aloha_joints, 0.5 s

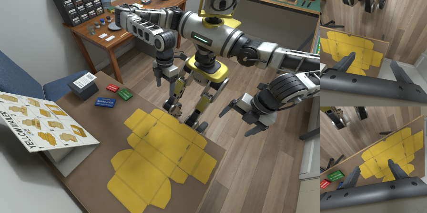R joints 105 17 -88 102 -81 83 -86, 394 30 199, 11 16 -98, 12 98 18, 80. L joints -1 104 16 118 114 -85 36, 350 345 215, 12 -16 -98, -8 98 -17, 102. Torso joints 353. Base. Camera 724 314 691, -41 -39 -83, -70 72 1
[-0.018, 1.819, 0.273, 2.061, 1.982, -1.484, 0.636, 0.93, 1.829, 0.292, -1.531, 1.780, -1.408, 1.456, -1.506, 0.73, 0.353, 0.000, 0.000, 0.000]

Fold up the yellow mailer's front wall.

[0.003, 1.461, 0.146, 2.093, 1.766, -1.234, 0.920, 0.89, 1.616, 0.375, -1.678, 2.141, -2.039, 1.144, -0.701, 0.36, 0.353, 0.000, 0.000, 0.000]
